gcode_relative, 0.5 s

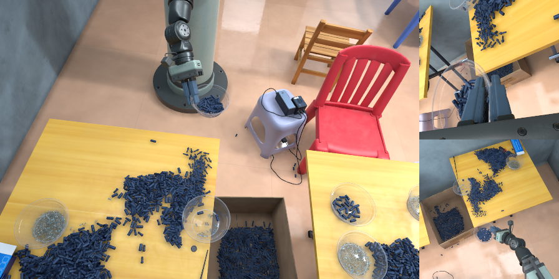R 674 93 649, 70 33 -63, -2 -87 -49, 10. Camera 1285 160 1377, -54 0 -84, -10 99 7

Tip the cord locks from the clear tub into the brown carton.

G91 G1 X-35.8 Y102.4 Z-51.1 A-0.1 B-0.2 C3.8 S8.3
